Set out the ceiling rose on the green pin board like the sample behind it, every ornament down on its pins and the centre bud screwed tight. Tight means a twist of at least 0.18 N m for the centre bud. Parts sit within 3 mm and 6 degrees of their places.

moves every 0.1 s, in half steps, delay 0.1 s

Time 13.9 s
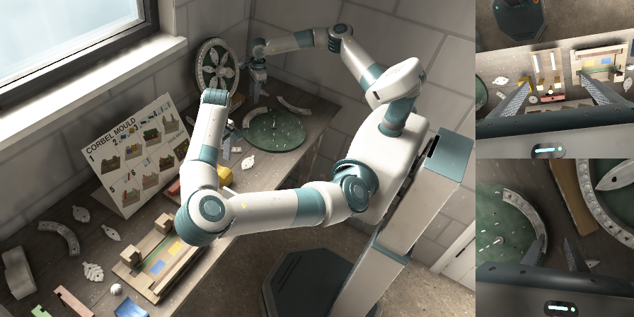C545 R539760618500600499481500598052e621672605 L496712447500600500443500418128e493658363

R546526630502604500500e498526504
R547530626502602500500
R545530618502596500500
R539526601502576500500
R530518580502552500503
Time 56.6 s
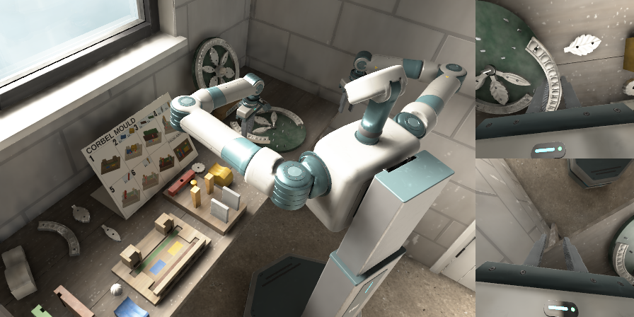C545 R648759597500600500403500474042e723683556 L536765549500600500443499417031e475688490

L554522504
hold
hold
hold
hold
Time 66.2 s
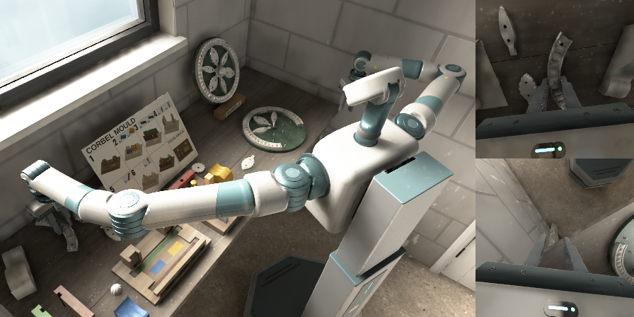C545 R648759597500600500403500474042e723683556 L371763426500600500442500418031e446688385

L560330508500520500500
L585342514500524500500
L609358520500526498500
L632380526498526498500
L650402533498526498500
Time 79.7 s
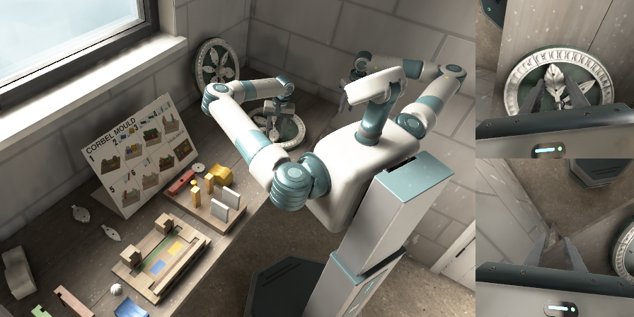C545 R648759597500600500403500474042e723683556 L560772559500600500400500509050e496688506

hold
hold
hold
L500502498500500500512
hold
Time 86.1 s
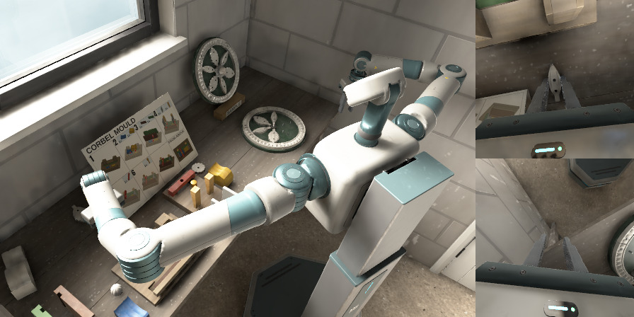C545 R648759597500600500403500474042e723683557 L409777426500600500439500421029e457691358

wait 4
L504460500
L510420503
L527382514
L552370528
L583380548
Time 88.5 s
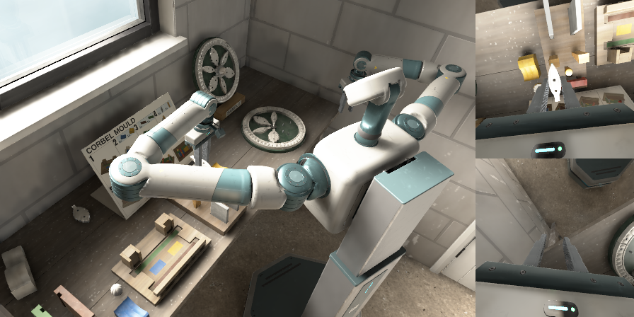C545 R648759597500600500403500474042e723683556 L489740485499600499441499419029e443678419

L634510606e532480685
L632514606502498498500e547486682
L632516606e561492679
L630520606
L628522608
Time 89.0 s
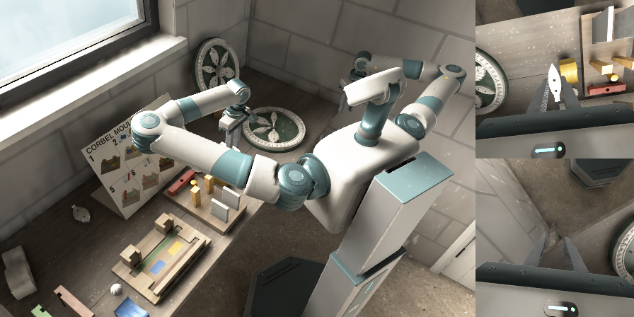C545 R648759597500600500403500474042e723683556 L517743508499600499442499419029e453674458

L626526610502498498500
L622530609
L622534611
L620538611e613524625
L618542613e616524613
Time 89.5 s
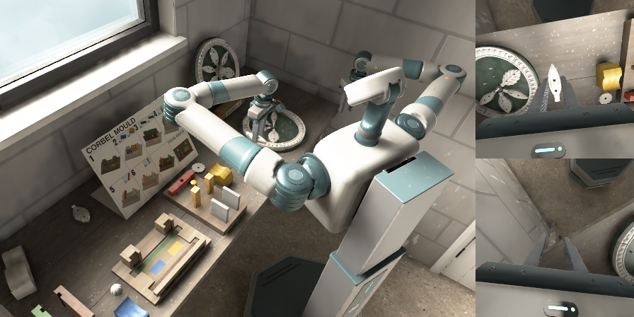C545 R648759597500600500403500474042e723683556 L542749531499600499443499418029e474678488

L614546613502498498500
L612550613
L606554610
L600556606
L584556588504498500500
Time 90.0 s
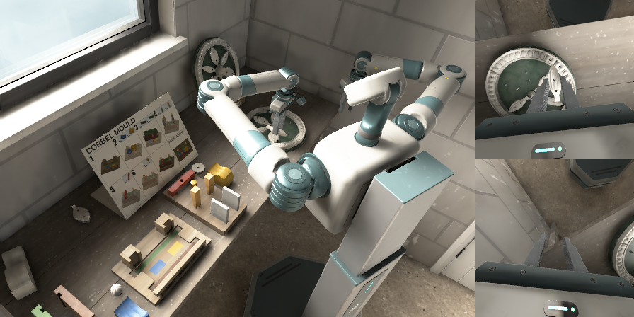C545 R648759597500600500403500474042e723684556 L568760558500600498444499417029e500685508

L563552569
L537536541
hold
L504506504
hold
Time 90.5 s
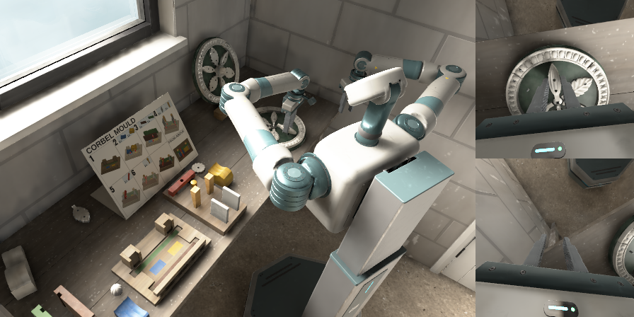C545 R648759597500600500403500474042e723684556 L576767567500600500444500417029e511691513

hold
hold
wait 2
L498498494
hold
hold
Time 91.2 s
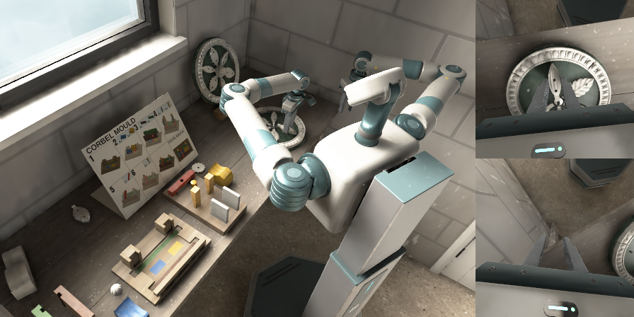C545 R648759597500600500403500474042e723684556 L576767567500600500444500417029e511691513

L498498496
hold
hold
L500506496
L500516496e510506505
L500522498
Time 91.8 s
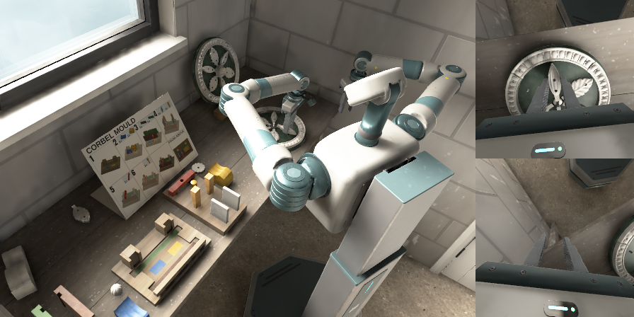C545 R648759597500600500403500474042e723684556 L576769566500600500444500417029e511691513

L500524498
L500522498
L500518498
L500510498
hold
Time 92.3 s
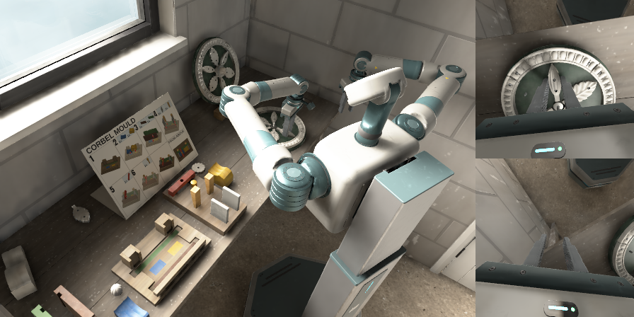C545 R648759597500600500403500474042e723684556 L576773567500600500444500417029e511693513

hold
L498502496500502500512
hold
hold
L500498498
L496476494
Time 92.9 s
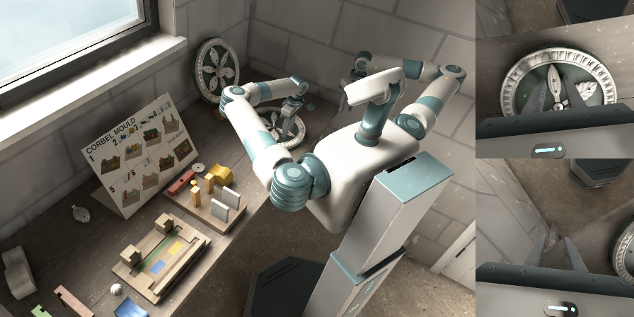C545 R648759597500600500403500474042e723684556 L576774566500600500443500418041e511694513

L493436485
L477402464500500500504
L457390435e434428469
L437394407500502500500
L424406390
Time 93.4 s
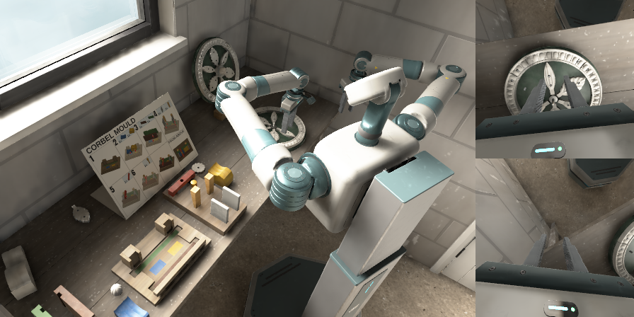C545 R648759597500600500403500474042e723683556 L572759560500600500443500418045e501682508

L415416381498502500505
L411426379498502500500
L407432379498504500503
L403438376
L397444378496502500503
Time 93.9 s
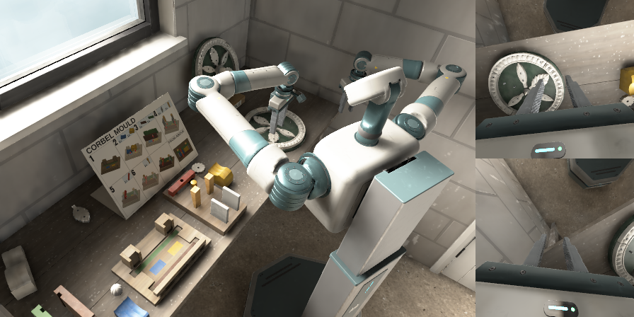C545 R648759597500600500403500474042e723683556 L552741534500600502442501419053e478673491

L393448378496502500500e402472384
L389454381496502502503e405474375
L384460385498502502500e408482363
L380468389498502500503e415492351
L374474392498502500500e418508339
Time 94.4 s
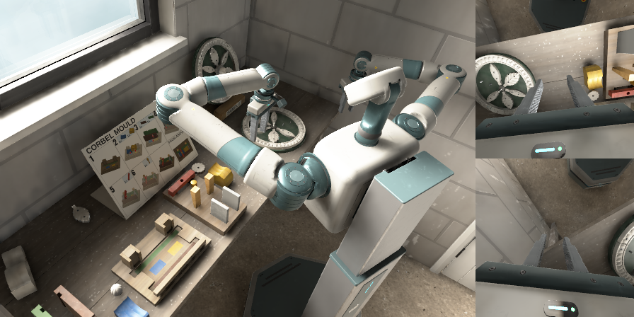C545 R648759597500600500403500474042e723683556 L531732512500600501441501420062e457668463

L367480396498504500500e428518332
L365486400e439526327
L361490405498502502505e453530328
L360494409498502502500e465532327
L356496413498502502503e478534332
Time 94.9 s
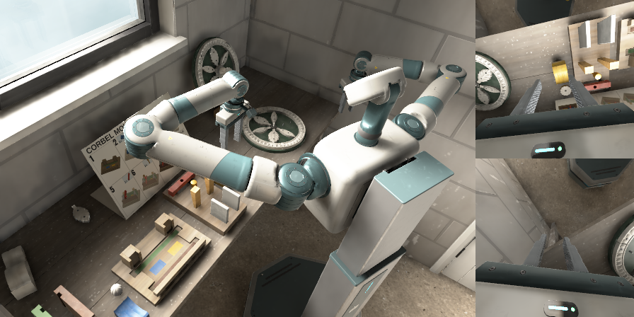C545 R648759597500600500403500474042e723683556 L501728490500600501439501421067e445673426

L356498415498502500500e490534335
L354498415498502500503e502534346
L354498417498502502500e509530356
L354494417
L354492417498502502500
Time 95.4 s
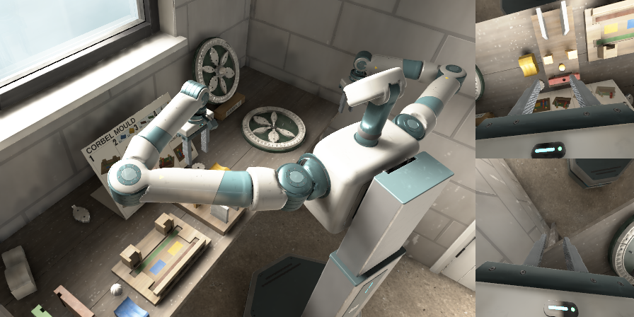C545 R648759597500600500403500474042e723683556 L470728473501600501438501422073e445679393

L354488417
L354488417500502502500
L354486417500500502503
L354486417
L353486421
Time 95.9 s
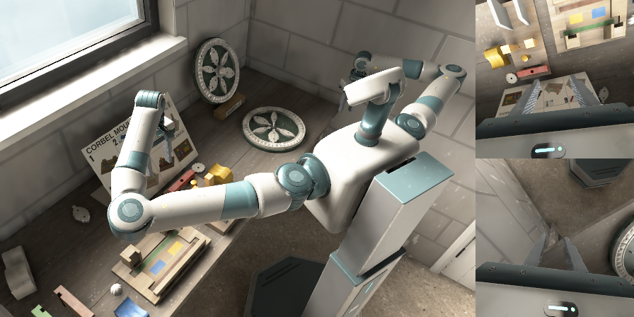C545 R648759597500600500403500474042e723683556 L443726457501600501437501422076e450684375

L351488425
L347492430
L344496440
L343508454
L344524472e482490555
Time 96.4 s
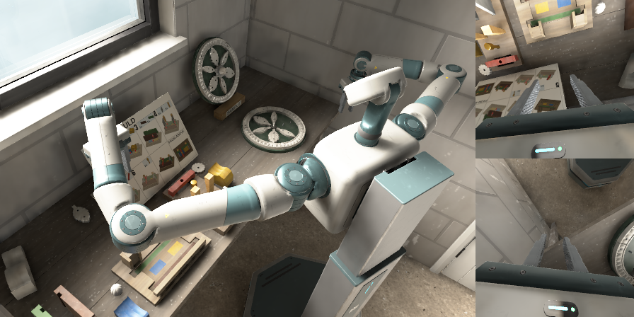C545 R648759597500600500403500474042e723683556 L411724443502600501437502422076e450684374

L352552491e479490567
L367580506
L393606514
L421624516
L447630514
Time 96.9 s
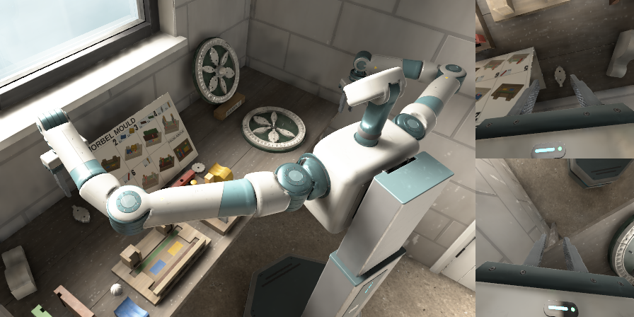C545 R648759597500600500403500474042e723683556 L382741443502600500437502422076e445685388

L467626512
L481616507
L490606503
L496582502
L500548500
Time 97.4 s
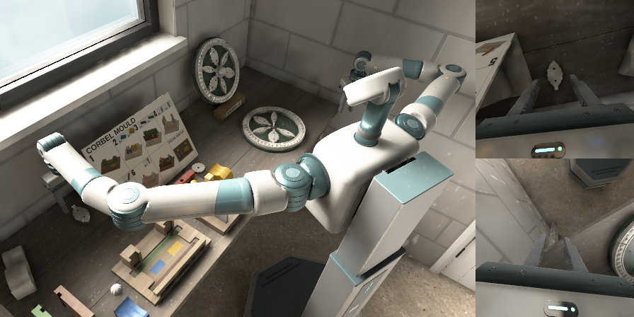C545 R648759597500600500403500474042e723683556 L377763445501600500437500422076e444692393

hold
hold
hold
hold
hold
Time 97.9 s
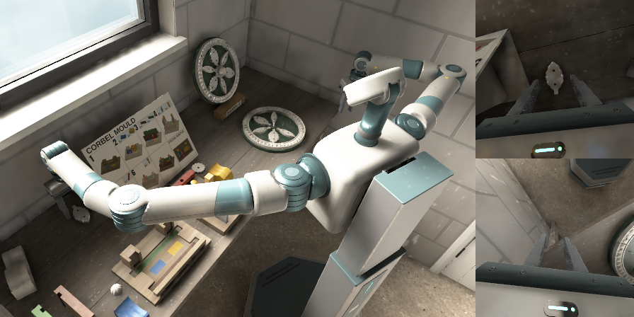C545 R648759597500600500403500474042e723683556 L377768445500600500437500422076e445693393

hold
hold
L502498500
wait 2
L502522502500504500500
L504544502500508500500
L504554502e497512516
L502546500
L502526498
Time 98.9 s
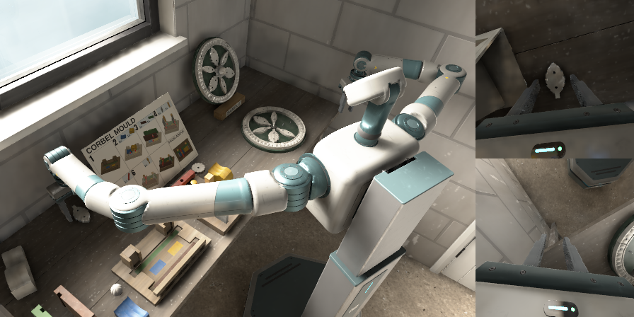C545 R648759597500600500403500474042e723683556 L377775446501600500435500424076e444695394

L502510498
hold
hold
L502498498500500500460
L502498498500500500460
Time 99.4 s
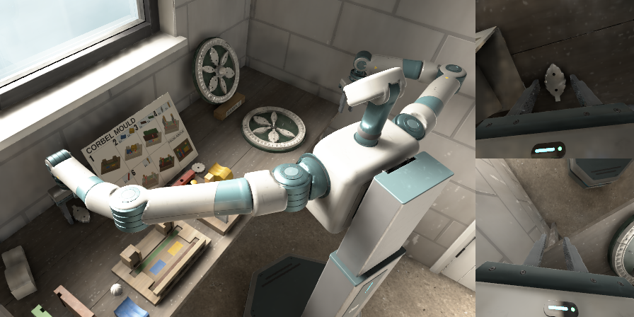C545 R648759597500600500403500474042e723683556 L378777446500600500435500424056e444695394

L502498498500500500460
L502498500500500502490
L502498500500500500490
L502498500500500500490
hold
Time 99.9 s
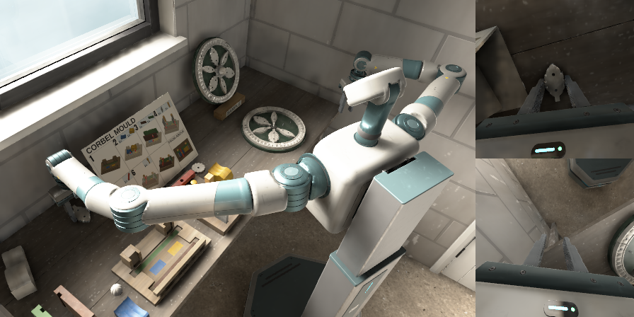C545 R648759597500600500403500474042e723683556 L378777446500600500435500424050e444695394

hold
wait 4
L502462498
L502426498500498500500
L502394498500494500500
L506378498500490500500
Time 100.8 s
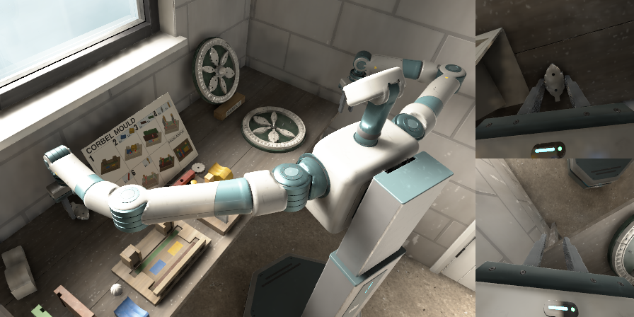C545 R648759597500600500403500474042e723683556 L377768446500600500435500424050e444692393

L510362497500486500500
L516346495500484500500
L530332496500484500500
L548322498500482500500e505448488
L574324502498482500500e505450486
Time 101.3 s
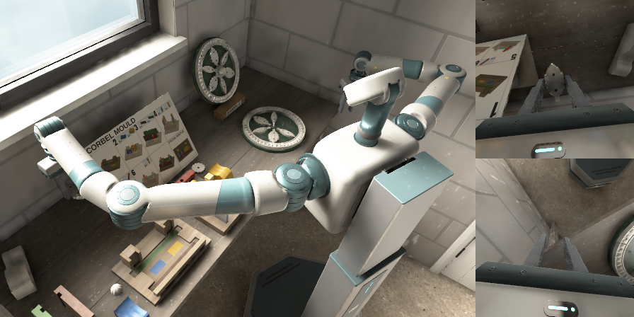C545 R648759597500600500403500474042e723683556 L382736445499600501444500417050e445684389

L598336507498480498500e507456484
L613368518498482498500
L618400527500484498500
L625422539500486498500e504468494
L640432555500484496500e506456498
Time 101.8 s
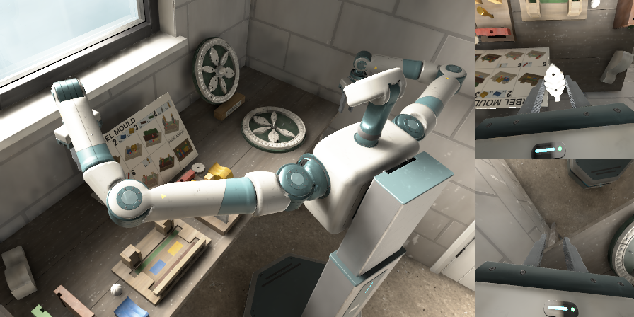C545 R648759597500600500403500474042e723683556 L403709450498600500455499410050e447677385

L655436570500482496500e503448516
L666442583500482496500e500450532
L670448593500482496500e496450554
L669456599500480496500e499438566
L669462603500480496500e502430578
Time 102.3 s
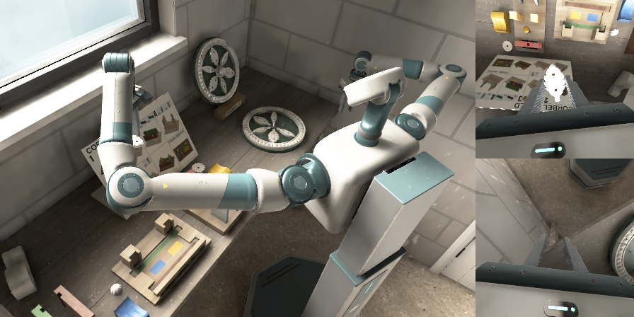C545 R648759597500600500403500474042e723683556 L439697469499600500469499405050e447667391

L667468607500480496500e505426593
L666474609500480496500e508428607
L666482613500480498500e513430619
L664490615500480498500e520434630
L662500618502482498500e530438639
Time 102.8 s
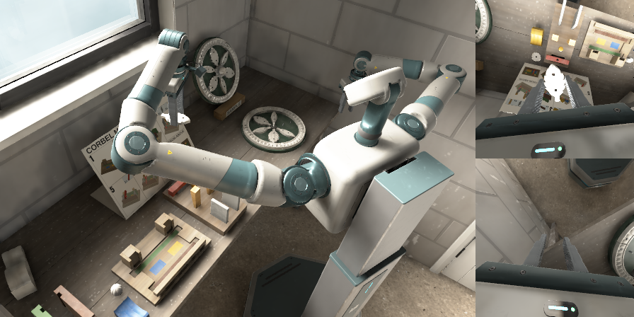C545 R648759597500600500403500474042e723683556 L470692490498600499482499402050e449651413

L659510620502482496500e537444645
L657522622502480496500e547450650
L655532622502480496500e556458657
L651544624502480496500e564470659
L649552623502480498500
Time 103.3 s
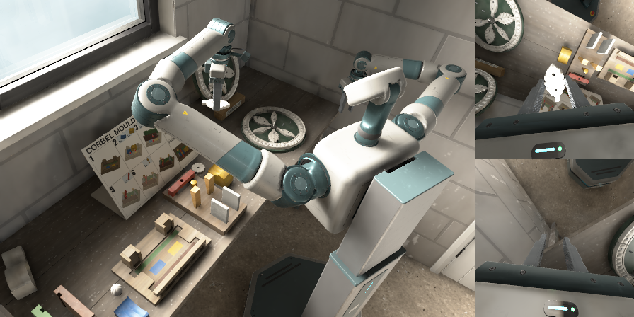C545 R648759597500600500403500474042e723683556 L502696516499600499496499400050e459640444

L645558625502480498500
L643562625502480498500
L643562625502480498500e601510652
L643562625502480498500e611514647
L643558625502482498500e624520642
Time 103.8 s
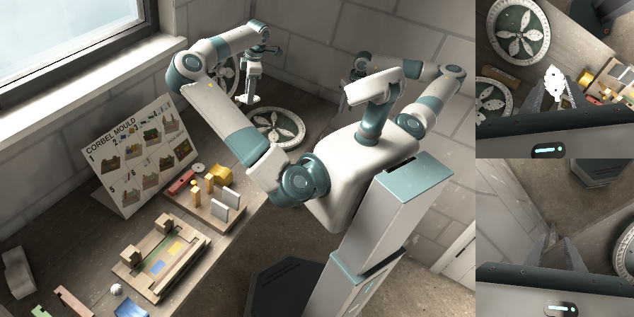C545 R648759597500600500403500474042e723683556 L531708543499600499511499401050e479639476

L643558625502482498500e630530634
L643562623504480498500e639542627
L639572621504480498500e644554617
L632590614504480498500e642570607
L623610603504480498500e635590598
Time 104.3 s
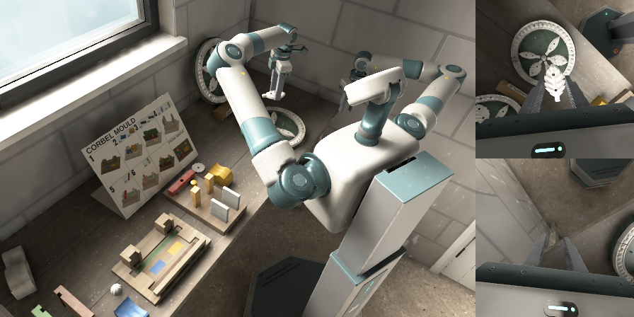C545 R648759597500600500403500474042e723683556 L560722569499600499525499403050e508647502

L604636588504480498500e616612585
L585656571504480498500e599620570
L561666549504482498500e574616552
L540658531502484500500
L523638514502488500500
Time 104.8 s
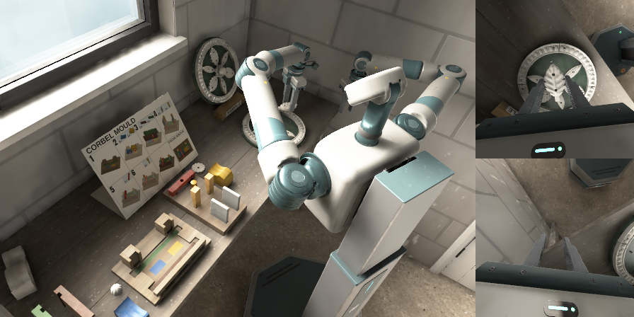C545 R648759597500600500403500474042e723683556 L576753583500600499538499408050e527669516

L512610505502492500500
L506570500
L502532498502498498500
L500508498
hold
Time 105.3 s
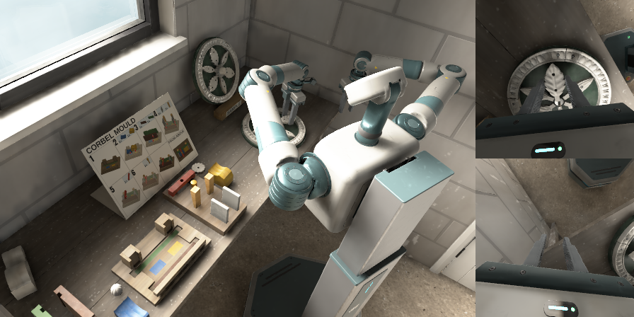C545 R648759597500600500403500474042e723683556 L578767585500600500542500409050e528679518

hold
hold
hold
L500498496
L498498494
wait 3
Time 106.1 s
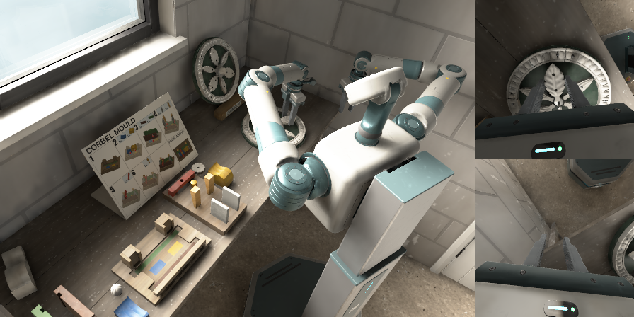C545 R648759597500600500403500474042e723683556 L578768584500600500541500409050e528679518

L500506496500498500500
L500514496
L500522496
L498522496
L498520496
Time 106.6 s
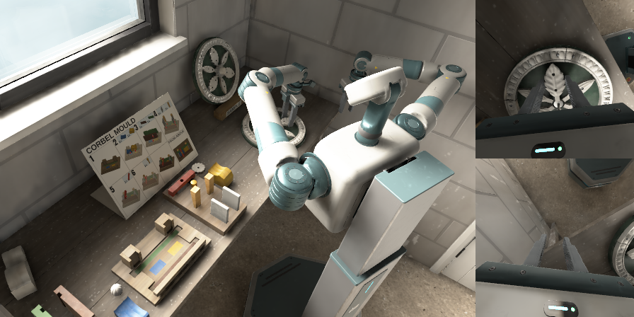C545 R648759597500600500403500474042e723683556 L578771584500600500542500409050e528681518

L500518496
hold
hold
hold
L500502498500500500512
hold
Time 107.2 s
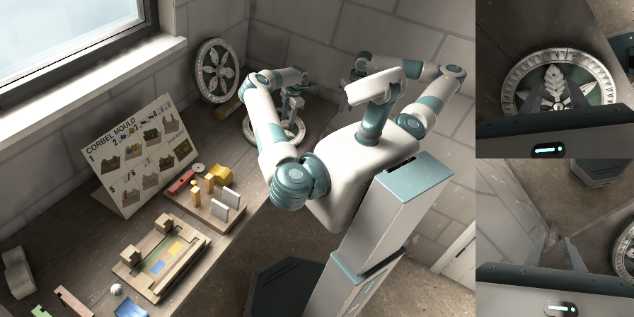C545 R648759597500600500403500474042e723683556 L578773584500600500542500409050e528683518

hold
L498498496
L494476494
L487440489e486458493
L460416475
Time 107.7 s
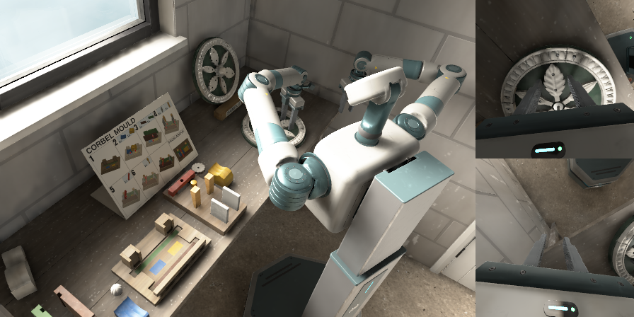C545 R648759597500600500403500474042e723683556 L577771584500600500542500409062e527680518

L423418452
L389440434500502500500
L367462424500504500500e368458444
L359478423e370466436
L357486423498504500500e375472428
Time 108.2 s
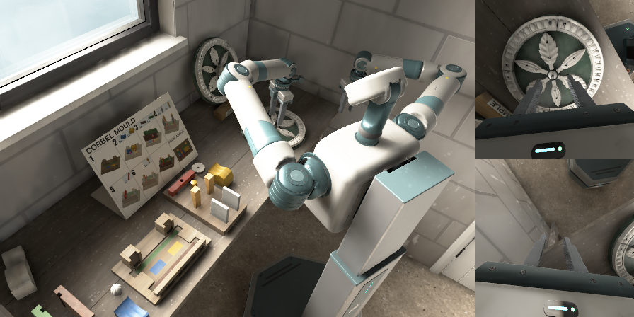C545 R648759597500600500403500474042e723683556 L556758572500600501541501409062e504668508

L357490423498504500503e379480423
L357492423498506500500e384486417
L358492419498506500500
L360494415498506500500
L362496411
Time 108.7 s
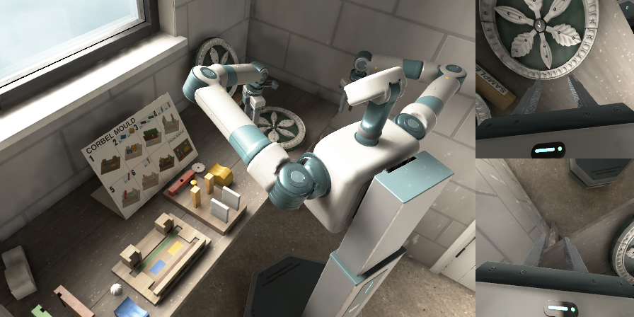C545 R648759597500600500403500474042e723683556 L526757556500600501537501407065e478664489

L367498406498504500500e406498395
L371502400498504500500e414498391
L378504395498506500500
L384510389498506502503
L388516385
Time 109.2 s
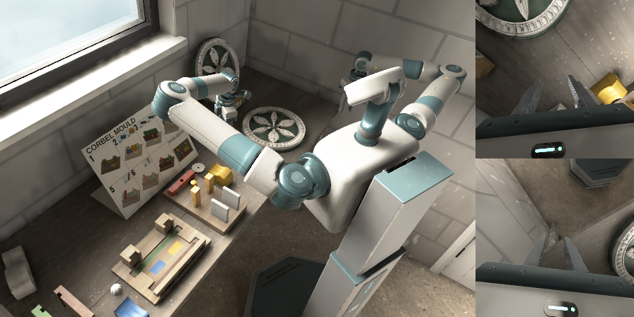C545 R648759597500600500403500474042e723683556 L499758535500600500534500406068e459664464

L397524382500504500500e437518373
L407530381500504500500
L424536390500504500500
L445542410
L465538437498502500500
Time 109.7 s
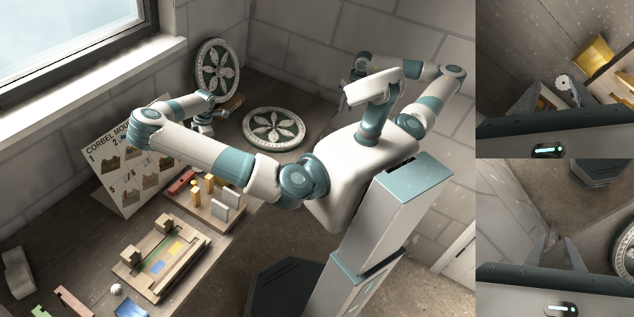C545 R648759597500600500403500474042e723683556 L480765511500600501531501405068e447669438

L482524467
hold
hold
hold
hold
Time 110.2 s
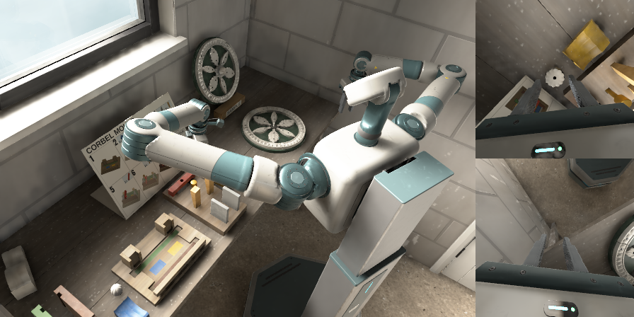C545 R648759597500600500403500474042e723683556 L479768508500600500531500405068e446671435

L498520498
L498542498
L498552496e501522518
L500544498
L500526498
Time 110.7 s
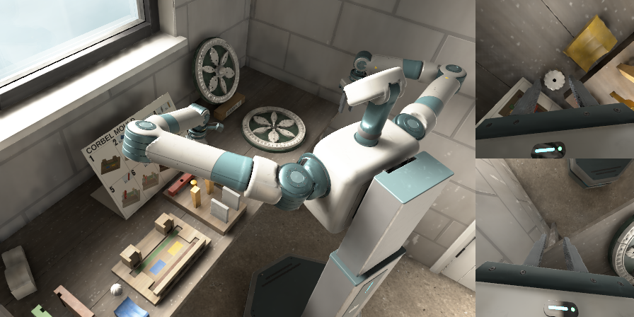C545 R648759597500600500403500474042e723683556 L478775508500600500531500405068e446674436

hold
hold
hold
L500500498500502500460
L500500498500502500460
L500498498500500500460
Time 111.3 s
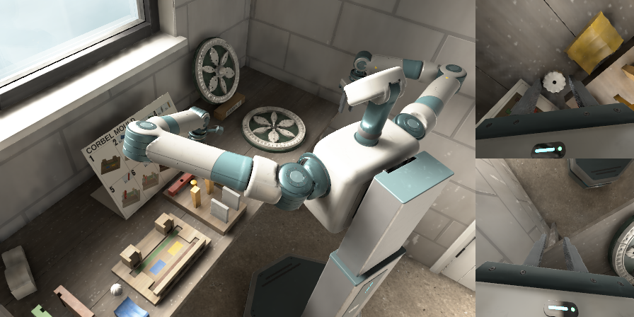C545 R648759597500600500403500474042e723683556 L478776508500600500530500405056e446675437

L500498498500500500490
L500498498500500500490
L500498498500500500490
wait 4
L502466500
L509432511
L531412540502498500500
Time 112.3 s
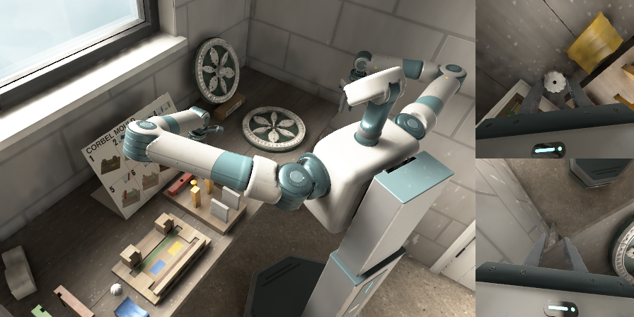C545 R648759597500600500403500474042e723683556 L479772509500600500530500405056e446673436

L557414570500496500500e531450574
L579432598500494500500
L592446611500494502500
L600460614500494500500
L606466610502494500500e571480630
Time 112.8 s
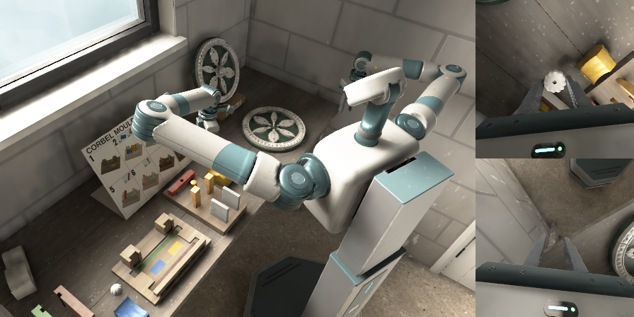C545 R648759597500600500403500474042e723683556 L492759526500600500533500406056e455664457

L610474607e577488626
L615480605502494500500e585490623
L617488603e591498619
L619492601502494500500
L621498597502494500500
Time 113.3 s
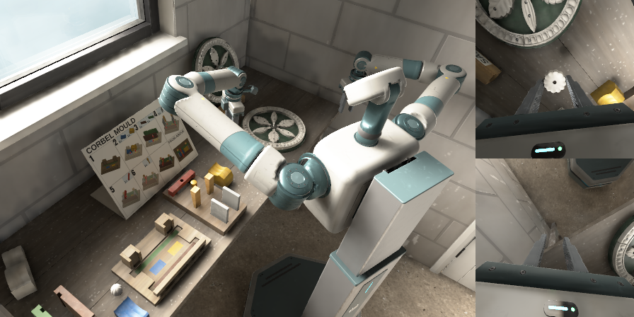C545 R648759597500600500403500474042e723683556 L518754551499600499538499407056e473662483

L626502592502494498500
L630508586502494498500e611522597
L631510578502494500500e618520589
L633514568502494500500e618526581
L628520558e615530571
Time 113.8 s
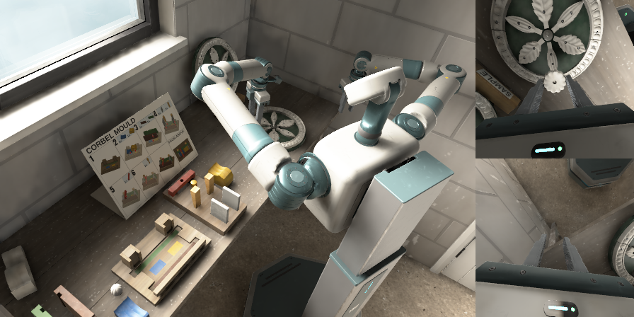C545 R648759597500600500403500474042e723683556 L542756568500600499542499409056e497666503

L609526544
L584530530502498500500
L549524516
L522512506
hold
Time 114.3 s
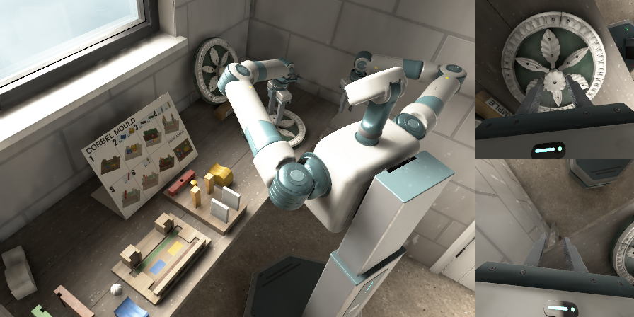C545 R648759597500600500403500474042e723683556 L562762577499600499543500410056e511671512

L500498496502500498500
hold
hold
hold
L498502498
L498508498
